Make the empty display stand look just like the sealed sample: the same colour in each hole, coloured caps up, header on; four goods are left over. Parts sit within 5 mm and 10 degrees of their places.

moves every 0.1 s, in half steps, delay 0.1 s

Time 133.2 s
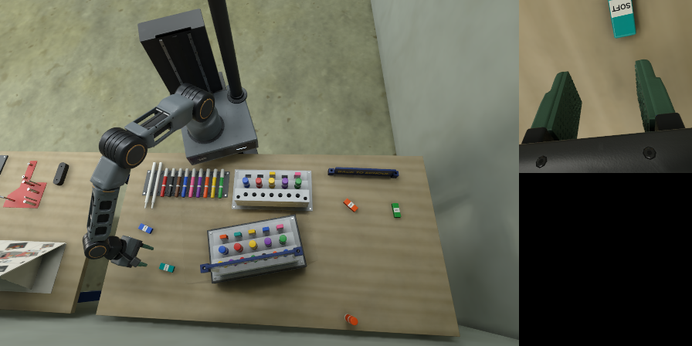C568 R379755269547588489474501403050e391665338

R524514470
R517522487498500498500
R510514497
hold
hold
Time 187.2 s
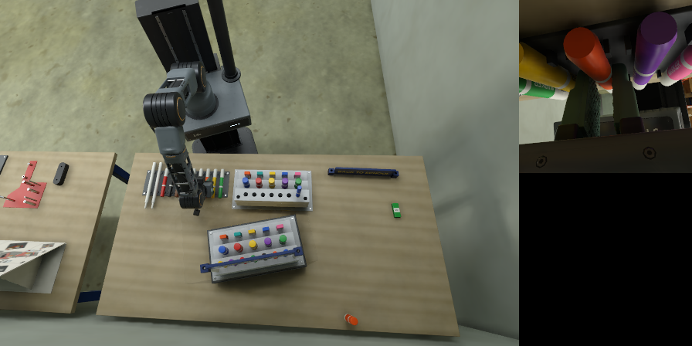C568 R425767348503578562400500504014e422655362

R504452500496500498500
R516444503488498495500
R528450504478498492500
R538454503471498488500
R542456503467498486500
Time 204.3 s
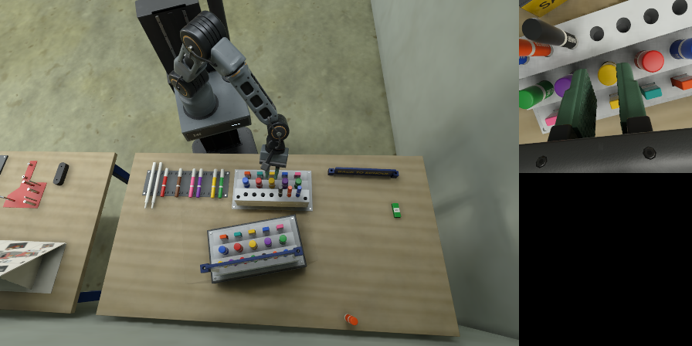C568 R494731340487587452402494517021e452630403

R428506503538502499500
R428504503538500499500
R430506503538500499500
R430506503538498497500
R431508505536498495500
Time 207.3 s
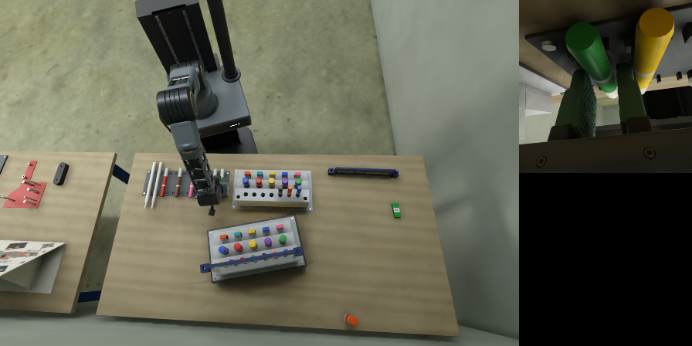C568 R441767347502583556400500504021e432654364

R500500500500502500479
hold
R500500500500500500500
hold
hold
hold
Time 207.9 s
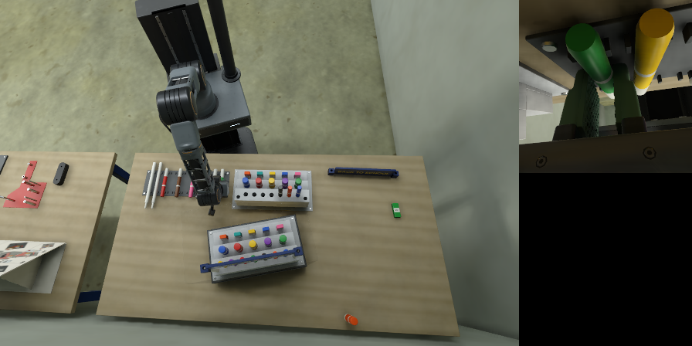C568 R441767347502583556400500504015e432654364

hold
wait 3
R502476500498500500500
R504452500494500498500
R510452501486500495500
R518462501479502490500
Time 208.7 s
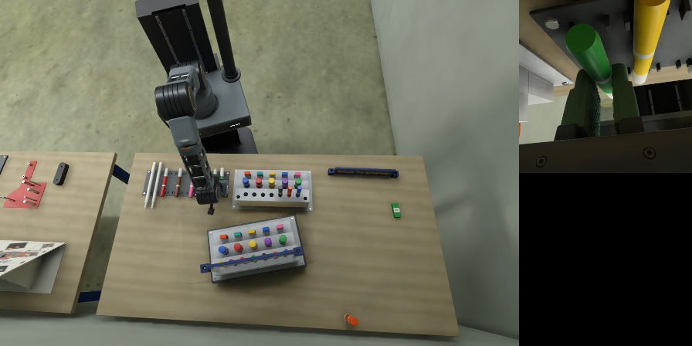C568 R442762347503584554400501504015e431649367

R524466500471502488500
R526464500467502488500
R526464502467502488500
R528464502467502488500
R530464500465502488500
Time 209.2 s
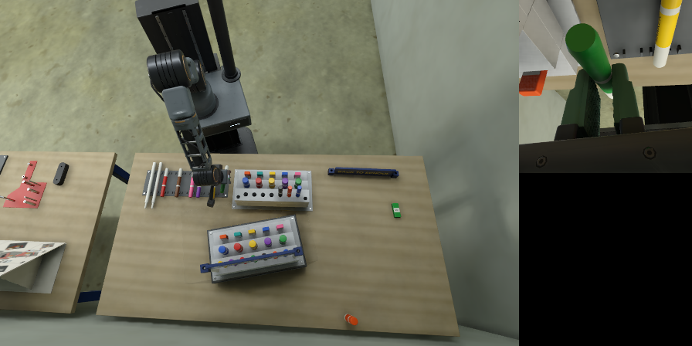C568 R448752347513595529401512504015e430635381

R530464500465502488500
R530462500467502490500
R530462500467502490500
R532460500465502490500
R532460500465502492500
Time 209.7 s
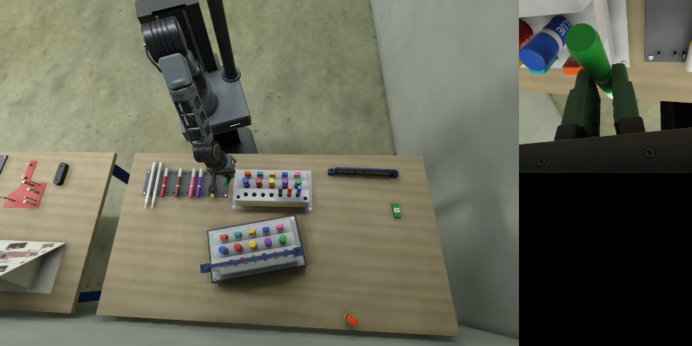C568 R456742347524597497403524500015e429625398

R534458498464502493500
R536458495464502493500
R537456493464504493500
R539454489464506495500
R541454481464506499500
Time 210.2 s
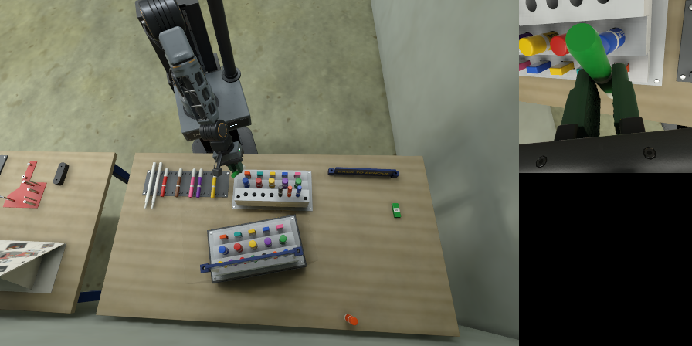C568 R466730346529588464405529493015e427620413

R544456475464506503500
R548460467465508508500
R553468464469510512500
R557486460471512516500
R559504458473514518500
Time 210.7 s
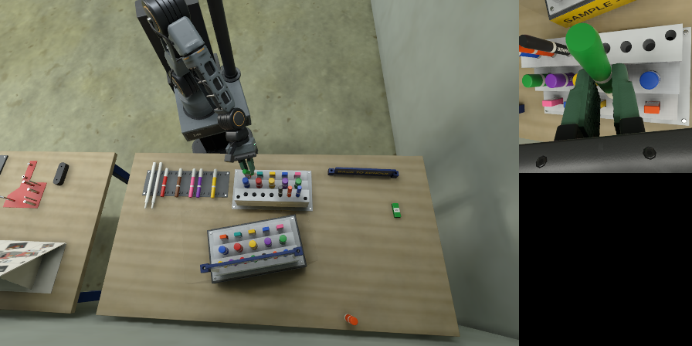C568 R478720339521573435403521492015e431620415

R561522460475516520500
R559532466477516520500
R546536475483512517500
R531538482487508511500
R517536491494504506500
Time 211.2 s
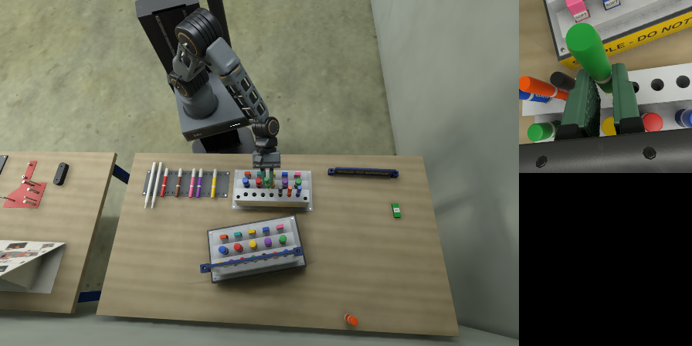C568 R493726329499558419400502503015e452630403

R506528496
R500516500
hold
R498500500500500500500
hold
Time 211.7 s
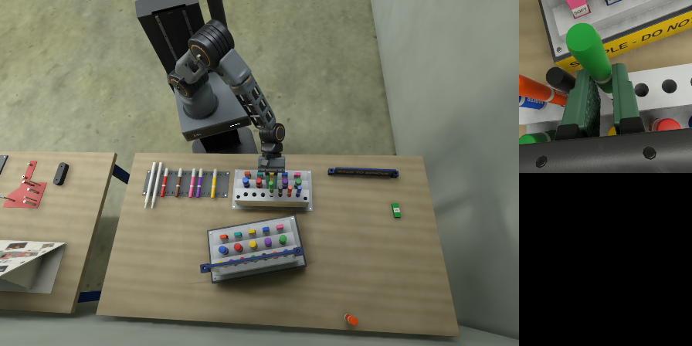C568 R495732328496556417400500504015e458635400

R500500500
R500504500
R500508500
R500514500
R500520500
R500524500
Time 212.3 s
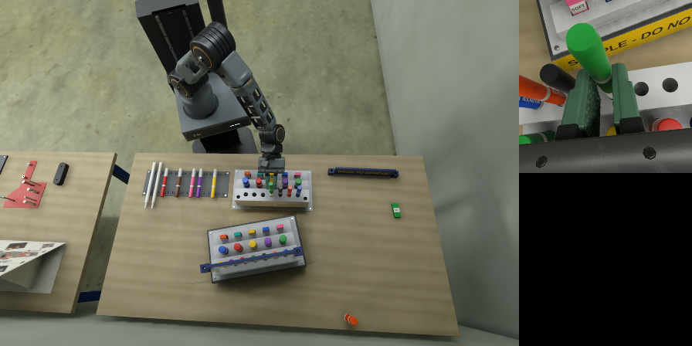C568 R495734328496556417400499504015e459636399

R500528500
R500530500
R500528500
R500518500
R498510500
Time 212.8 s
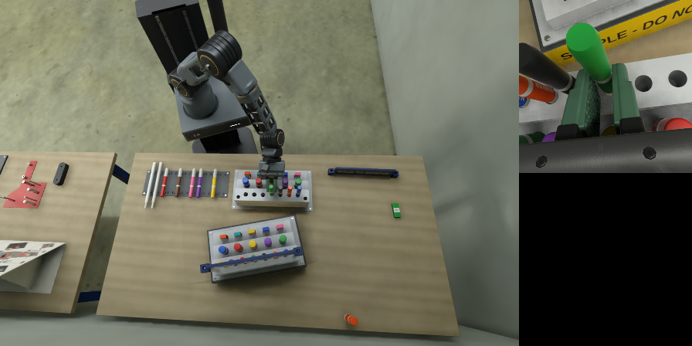C568 R495741328496556417400499504015e463640396

R498504500
hold
hold
R500500500500500500510
R500500500500500500507
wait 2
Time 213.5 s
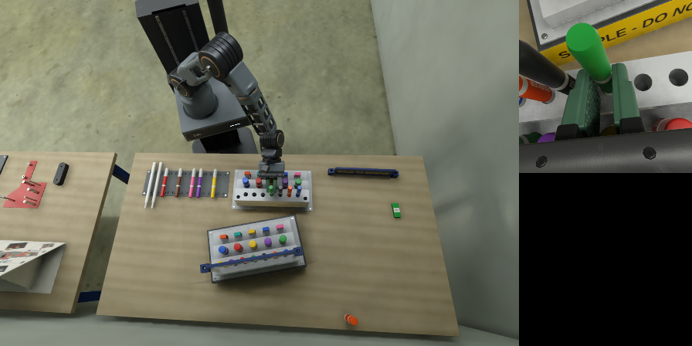C568 R495742328496556417400500504017e463641395

hold
hold
hold
hold
hold
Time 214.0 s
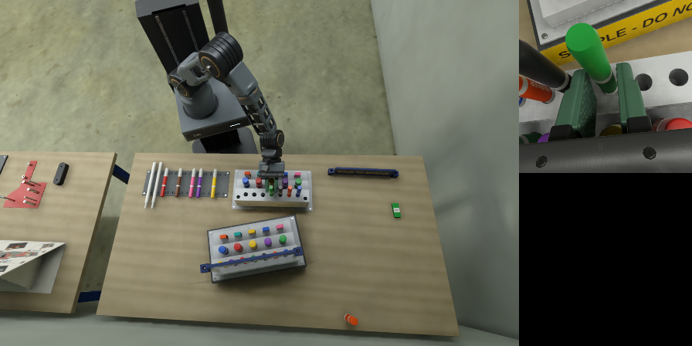C568 R495742328496556417400499504022e463641395

hold
hold
R501478520
R499458538
R483456539502498498500
R464468530508496495500
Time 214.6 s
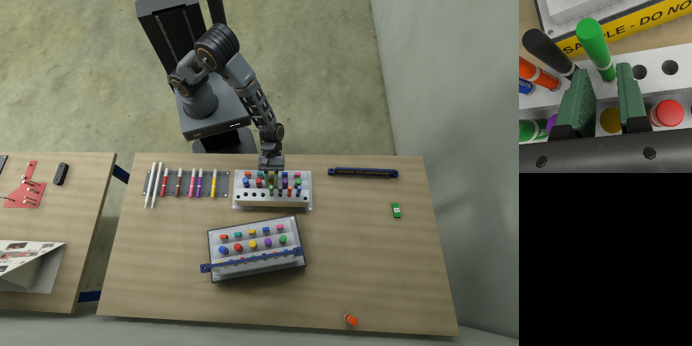C568 R495736333497556417400500504022e461637399

R435480517519494493500
R409488512525494492500
R397496507529494490500
R393502505533492488500
R396508503535492488500
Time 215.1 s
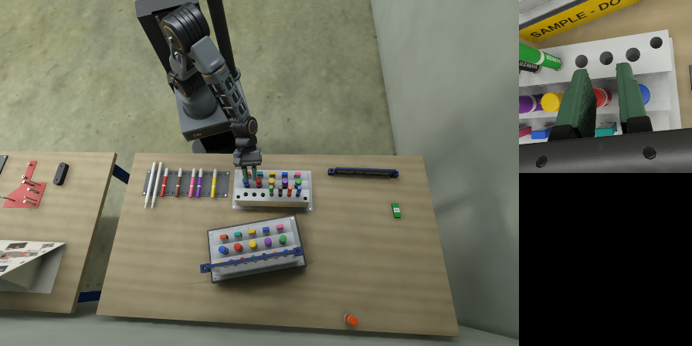C568 R473733337506572431400508499022e443626405

R398512503535494490500
R404520501536496495500
R412528500536496495500
R418532496538496497500
R418534498538498499500
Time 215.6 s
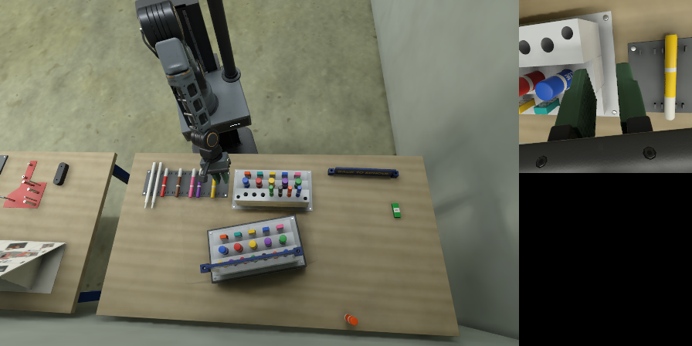C568 R447737338516590459401517497022e427622406

R418532500538498503500
R422528501538498503500
R424526501538498503500
R426524499538498503500
R426520499538498505500
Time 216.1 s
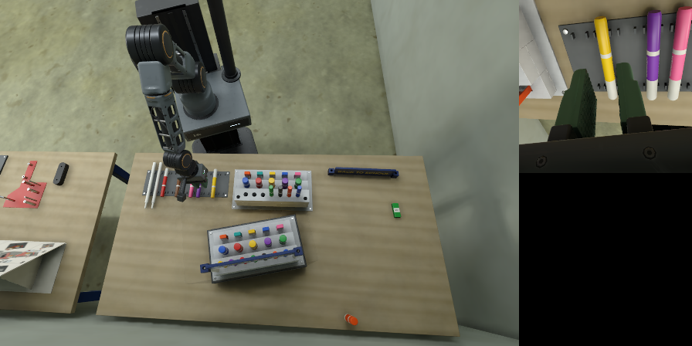C568 R426745338516599495401516501022e420627393

R424520501538498507500
R426520501538498507500
R428518499538498507500
R426516499538498507500
R426516501538498507500
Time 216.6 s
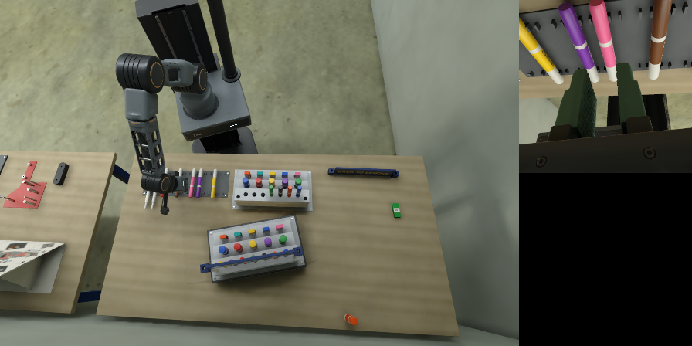C568 R405750338511595531401510504022e411637379

R428516501538498507500
R428516501536498507500
R430514501536498507500
R434514503534498506500
R445516506528498504500
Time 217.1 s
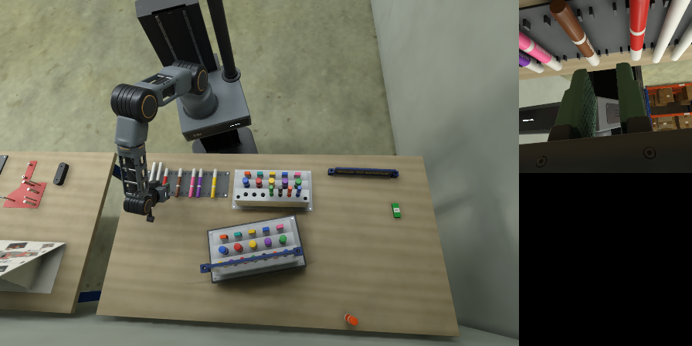C568 R384753339505579561400503505022e401652367

R461518511520498503500
R481520517512498503500
R497518518
R501512512
hold
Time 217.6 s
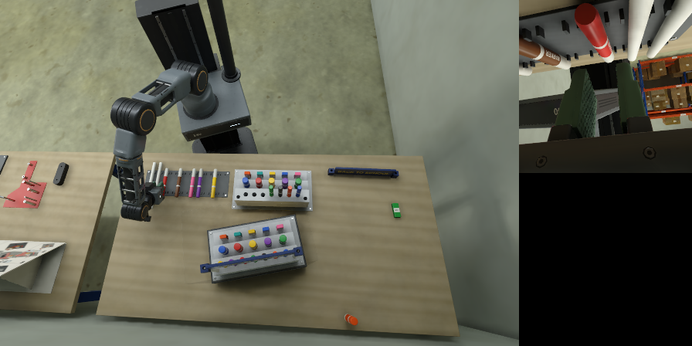C568 R377758343503570571400500504022e396662363

hold
hold
R503514512
R504528526
R504530530
R502526526
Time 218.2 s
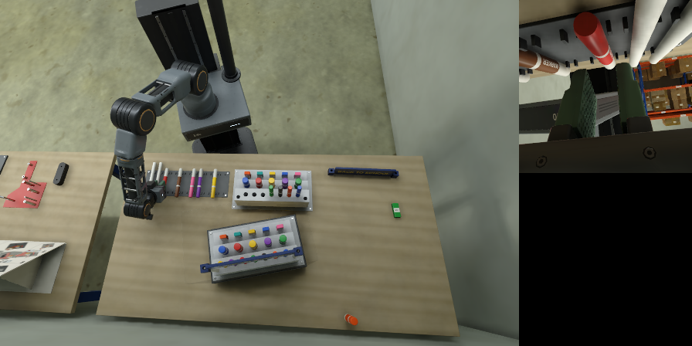C568 R378761346503570571400500504022e395662363

R501520520
R501514514
hold
R500502502
R500500500500500500478
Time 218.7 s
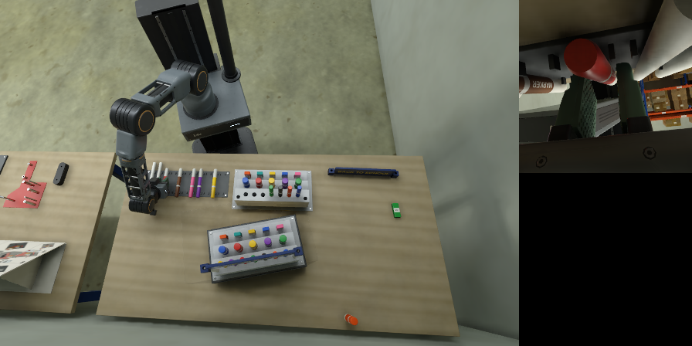C568 R378766351503570571400500504022e395663362

R500500500
hold
hold
hold
hold
hold
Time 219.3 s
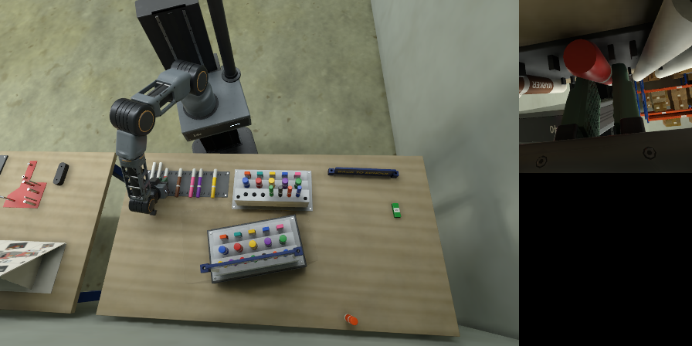C568 R378766351503570571400500504014e395663362

hold
R502478498498500500500
R506458496496500500500
R521454493488498497500
R537460489480498495500
R549462483470498492500
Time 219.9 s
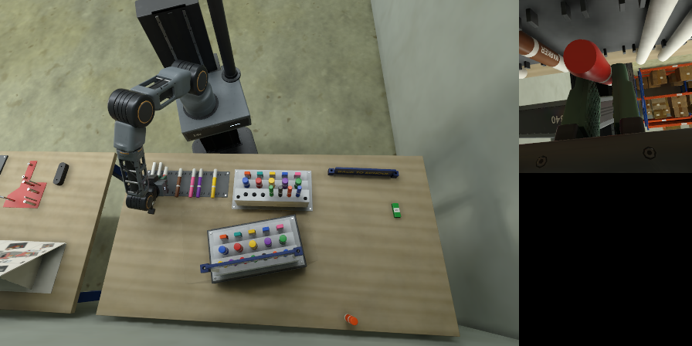C568 R381758349503575566400502503014e397656366

R558462480467496492500
R562464480465496492500
R566470481465496492500
R566472481465498492500
R566474481465498492500
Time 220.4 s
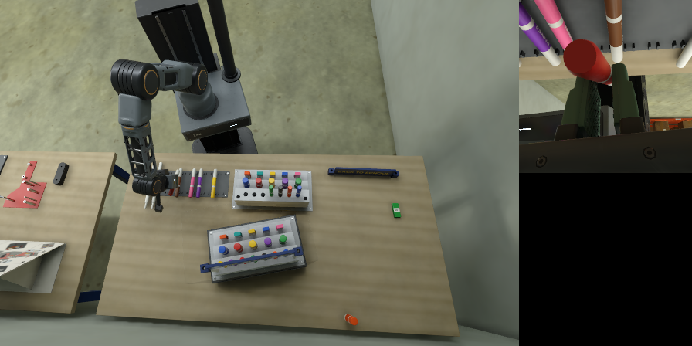C568 R398749344507592540400509498014e406640377

R568474481465498492500
R570474481463496491500
R570474481463496491500
R570472481465498492500
R570472479465498492500
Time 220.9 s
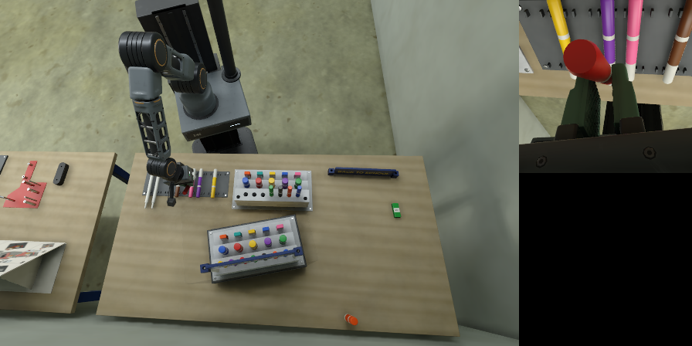C568 R416742339514599506402515491014e415629390

R572472479462496493500
R573470481462496493500
R575468481464498493500
R579468482464498495500
R586468480462496495500
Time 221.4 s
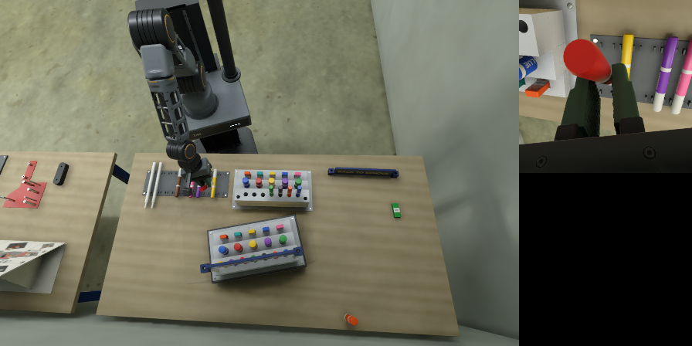C568 R437734334520594473403515483014e421623402

R593468482462496497500
R599470483466498500500
R605478485468500500500
R609490490472500502500
R609496494476500506500
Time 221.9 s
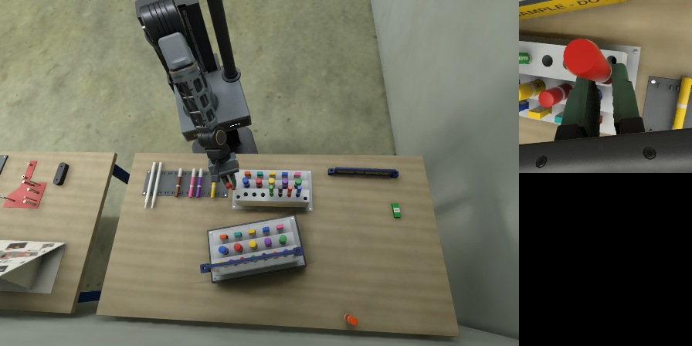C568 R463727330521581445403509477014e428622407

R605500495479502509500
R588504498483502507500
R568512501488502505500
R540522501492500501500
R516528501
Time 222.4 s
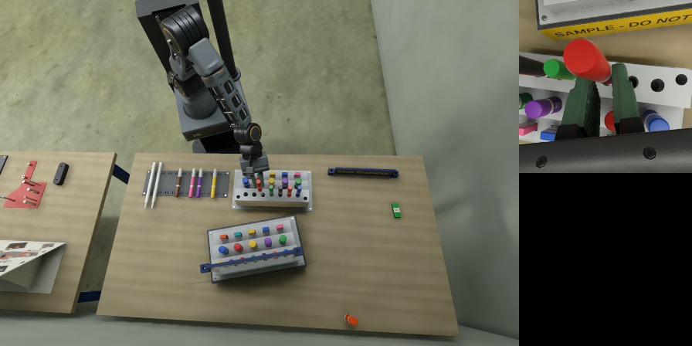C568 R486729329514572432402499479014e442626403

R504518500
R500506500
hold
hold
R498506500
R498510500
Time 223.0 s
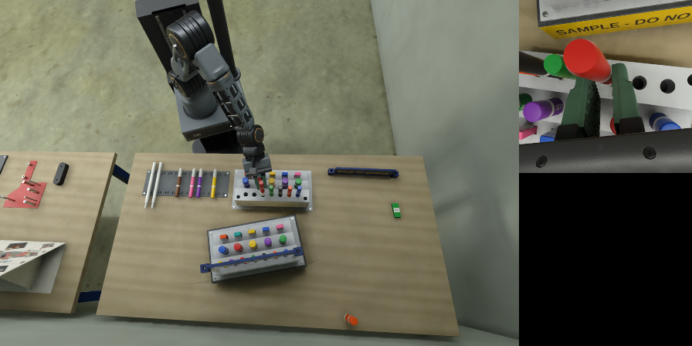C568 R487732329515571431402499478014e445628401

R500516500
R500520500
R500524500
R500528500
R500528500
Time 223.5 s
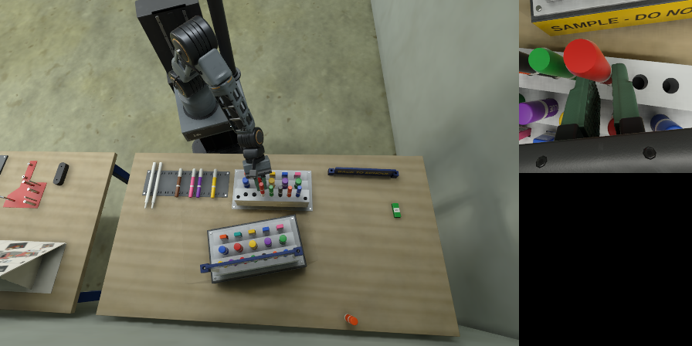C568 R486737330515571431402499478014e448630398

R500526500
R500518500
R500510500
hold
hold
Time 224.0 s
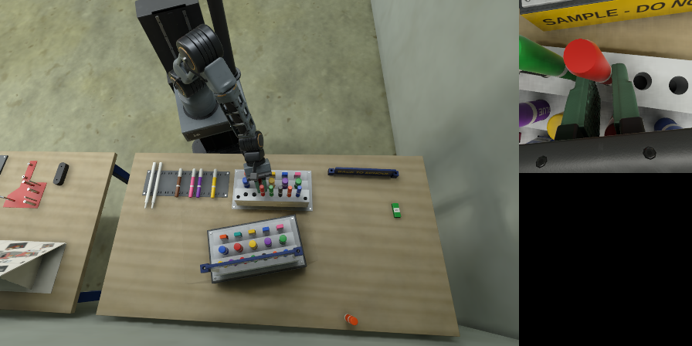C568 R486743329515571431402499478014e451633395

hold
R498500500500500500510
R498502500500500500507
R500500500
hold
hold
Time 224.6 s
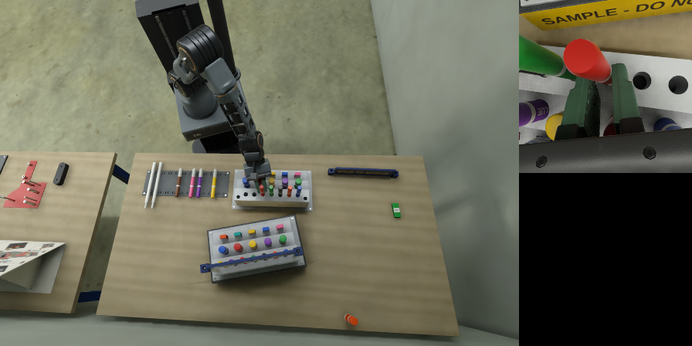C568 R486743329515571431402499478018e451633395

hold
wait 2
R493478516
R484456531502500498500
R468454534508498495500
R454466529517496493500
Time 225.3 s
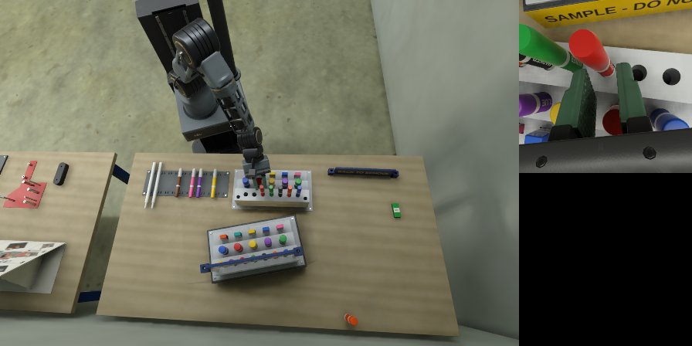C568 R485738333515571432402500478021e447630399

R442480524525498490500
R436490526533498490500
R434504523535498492500
R437514518536500495500
R437520514536502499500
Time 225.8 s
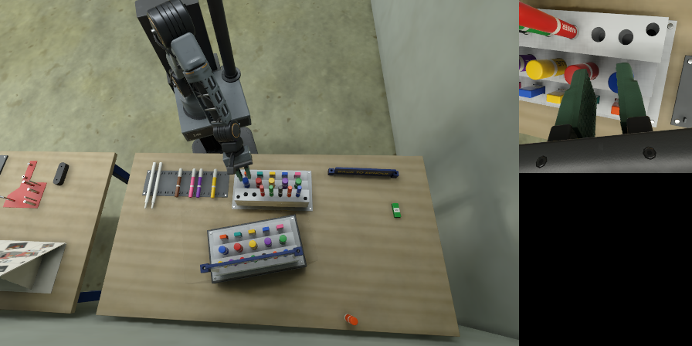C568 R469733340523584451404513477021e432622407

R439524510536502503500
R441526510538502505500
R443526508536504507500
R445524508536504507500
R447520508536504507500
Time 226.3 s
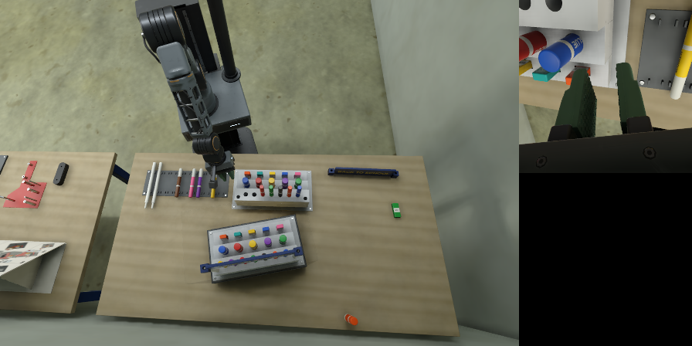C568 R453739343521596482403519485021e428624402

R449520506535504508500
R449520506535504510500
R449518506533504510500
R449516508533504508500
R449516508535504508500
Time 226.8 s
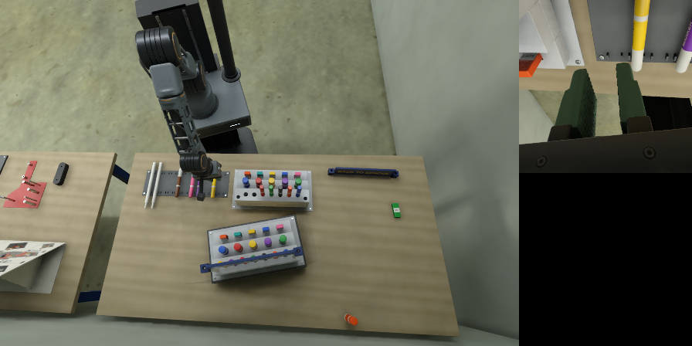C568 R439744345513598515401514495021e425629390

R451514507535504510500
R451514507535502510500
R451514507533502510500
R453514507531504510500
R457514507530504508500
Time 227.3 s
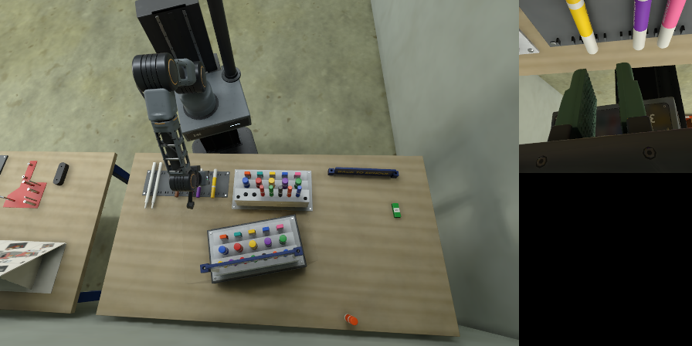C568 R425748347506589546400506501021e421637377

R468518506524502506500
R476522502518502505500
R488524501
R498522500
R500514500
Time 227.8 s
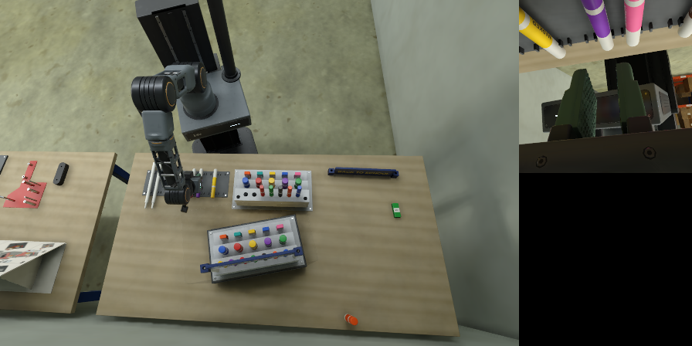C568 R417754349503578562400500505021e418646369

hold
hold
hold
R500520500
R500540500
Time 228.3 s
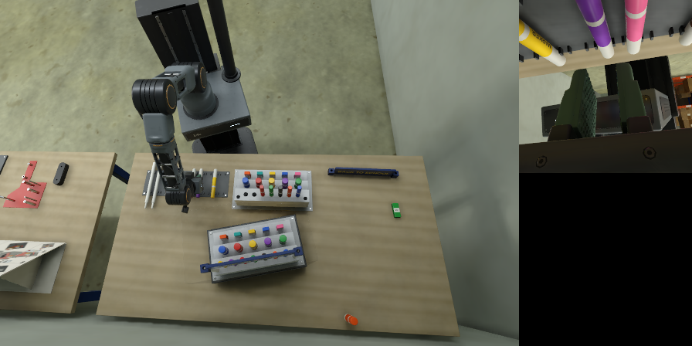C568 R417756349503579562400500504021e418647368

R500544500
R500536500
R500528500500500500500
R500520500
R500510500
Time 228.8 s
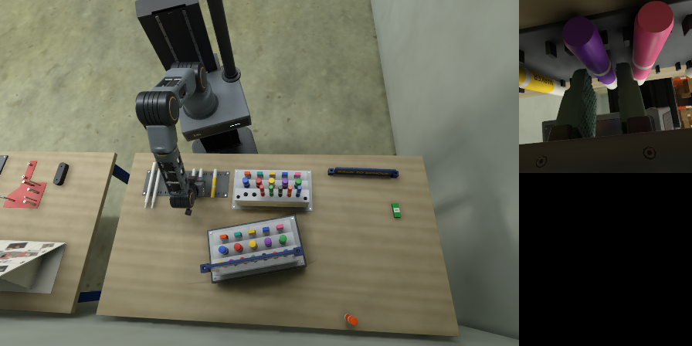C568 R417766349503578562400500504021e417654363

hold
hold
R500500500500500500479
hold
hold
hold
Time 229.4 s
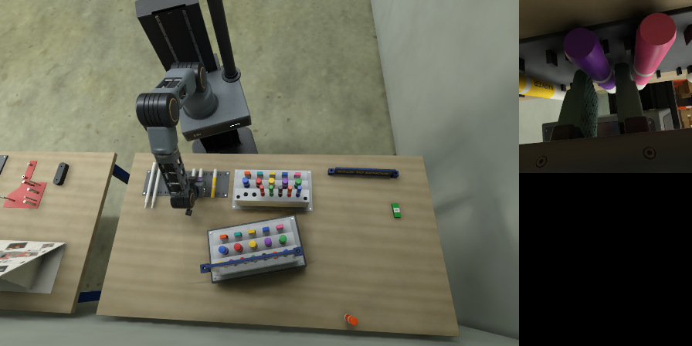C568 R417767349503578562400500504016e417655362

hold
hold
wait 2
R500486500
R500472498
R504464496494500500500
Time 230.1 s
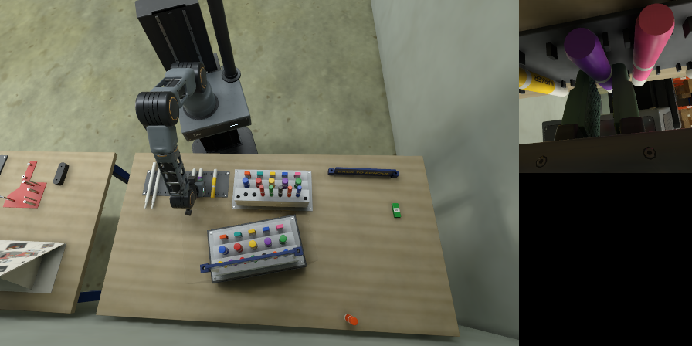C568 R417765349503579562400500504014e417654363

R510464495486502497500
R517468491476502494500
R523472488470502494500
R525472486466504494500
R525472486467504492500
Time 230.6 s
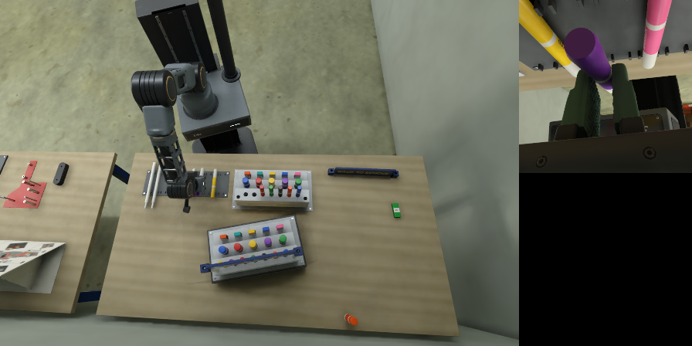C568 R421756346507589545400505506014e419643371

R525474486467504492500
R527474484464504493500
R527474484464504493500
R527474486464504493500
R529476486464504495500
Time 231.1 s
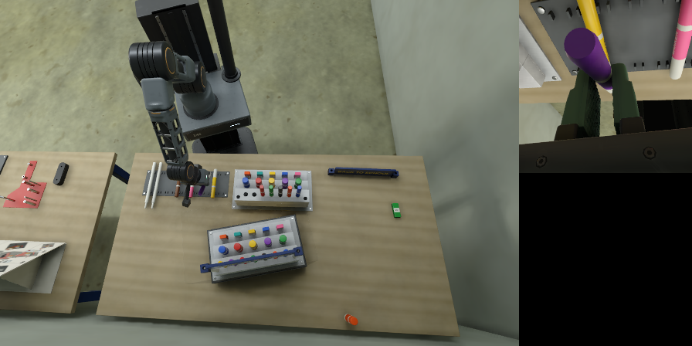C568 R429749342514598513401514506014e420632384

R529476484464504495500
R531474484464504495500
R529470484466504498500
R531468484466504500500
R535468482464504499500
